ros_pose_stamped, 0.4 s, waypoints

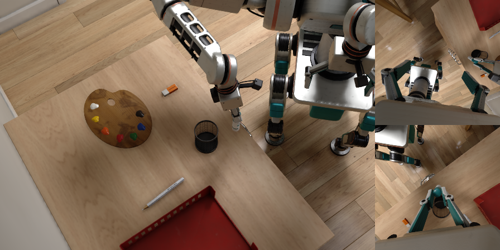R 483 -351 190, -7 20 -98, 93 36 1, 24. L 487 -92 408, 0 0 -100, 0 -100 0, 144. Camera 1193 -319 1442, -45 -12 -88, -19 98 -4
right_pose: {position: {x: 0.4825, y: -0.3507, z: 0.1902}, orientation: {x: -0.564, y: -0.819, z: -0.063, w: 0.084}}
right_gripper: {position: 0.0238}
left_pose: {position: {x: 0.4867, y: -0.0921, z: 0.4079}, orientation: {x: 1.000, y: 0.001, z: 0.000, w: 0.001}}
left_gripper: {position: 0.1440}

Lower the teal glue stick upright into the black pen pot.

right_pose: {position: {x: 0.5099, y: -0.4431, z: 0.2162}, orientation: {x: -0.665, y: -0.740, z: -0.070, w: 0.076}}
right_gripper: {position: 0.0163}
left_pose: {position: {x: 0.4865, y: -0.0923, z: 0.4082}, orientation: {x: 1.000, y: 0.001, z: 0.000, w: 0.000}}
